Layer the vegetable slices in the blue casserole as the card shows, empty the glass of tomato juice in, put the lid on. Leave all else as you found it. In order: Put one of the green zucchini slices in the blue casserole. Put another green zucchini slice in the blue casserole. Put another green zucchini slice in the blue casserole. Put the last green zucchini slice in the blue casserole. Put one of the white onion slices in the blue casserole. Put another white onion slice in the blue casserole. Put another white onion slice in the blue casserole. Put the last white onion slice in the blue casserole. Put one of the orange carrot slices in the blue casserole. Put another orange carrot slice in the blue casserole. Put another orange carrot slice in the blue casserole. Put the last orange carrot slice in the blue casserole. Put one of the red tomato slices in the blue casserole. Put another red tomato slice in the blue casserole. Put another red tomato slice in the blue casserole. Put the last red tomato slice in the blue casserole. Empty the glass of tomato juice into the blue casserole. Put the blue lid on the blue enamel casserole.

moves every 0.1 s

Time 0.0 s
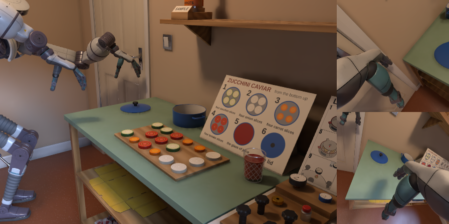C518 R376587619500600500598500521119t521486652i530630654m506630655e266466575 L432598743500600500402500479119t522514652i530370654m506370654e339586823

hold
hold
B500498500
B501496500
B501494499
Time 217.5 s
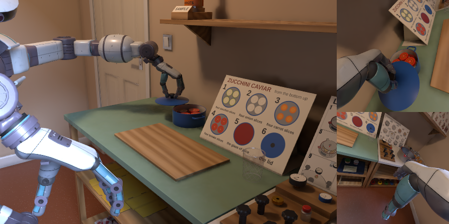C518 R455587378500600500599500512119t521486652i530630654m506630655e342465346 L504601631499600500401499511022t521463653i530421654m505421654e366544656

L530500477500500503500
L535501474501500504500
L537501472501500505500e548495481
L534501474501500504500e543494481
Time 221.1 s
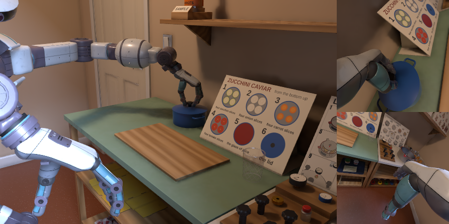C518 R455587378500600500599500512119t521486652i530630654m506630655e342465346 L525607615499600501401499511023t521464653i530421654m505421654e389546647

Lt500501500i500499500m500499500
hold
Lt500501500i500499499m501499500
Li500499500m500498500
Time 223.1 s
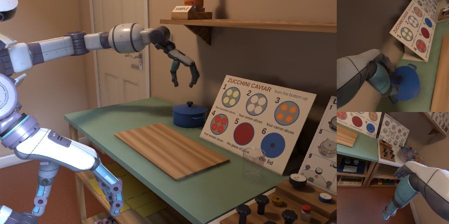C518 R455587378500600500599500512119t521486652i530630654m506630655e342465346 L518582615499600501401499511050t521477653i530407654m505407654e383538650

L500500500500500501500
L500501500
L500500500
hold
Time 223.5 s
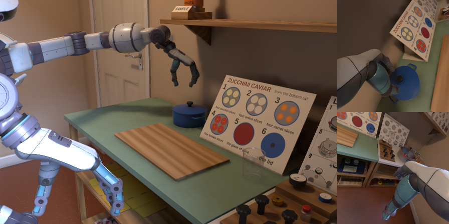C518 R455587378500600500599500512119t521486652i530630654m506630655e342465346 L518582616499600501401498511050t521477653i530407654m505407654e383538650

hold
hold
hold
hold
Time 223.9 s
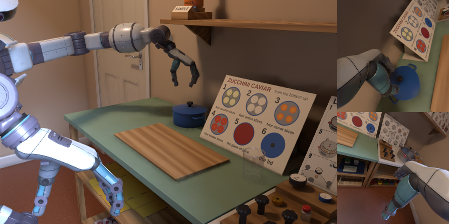C518 R455587378500600500599500512119t521486652i530630654m506630655e342465346 L518582616499600501401498511050t521477653i530407654m505407654e383538650

hold
hold
hold
hold
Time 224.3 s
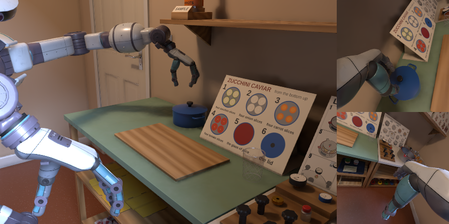C518 R455587378500600500599500512119t521486652i530630654m506630655e342465346 L518582616499600501401498511050t521477653i530407654m505407654e383538650

hold
hold
hold
hold
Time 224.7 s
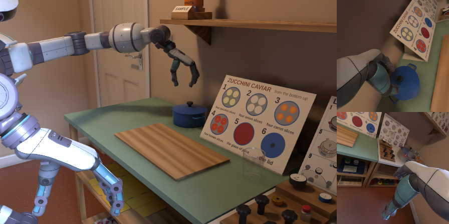C518 R455587378500600500599500512119t521486652i530630654m506630655e342465346 L518582616499600501401498511050t521477653i530407654m505407654e383538650

done
